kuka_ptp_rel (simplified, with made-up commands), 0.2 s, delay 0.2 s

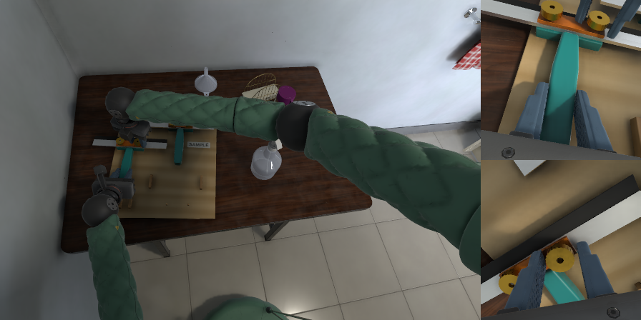R joints 52 11 -73 57 -127 76 96, 872 7 49, 0 0 -100, -78 -63 0, 34. L joints 5 3 -10 86 -148 41 -36, 795 92 29, 69 -43 -58, -53 -85 0, 28. Torso joints 927. Base. Camera 307 61 906, 34 -34 -88, -53 -84 12

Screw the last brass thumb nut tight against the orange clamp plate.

R: PTP_REL {A1 1.51, A2 0.24, A3 -3.29, A4 -0.04, A5 2.59, A6 -1.50, A7 -23.69}
L: GRIP(0.2)
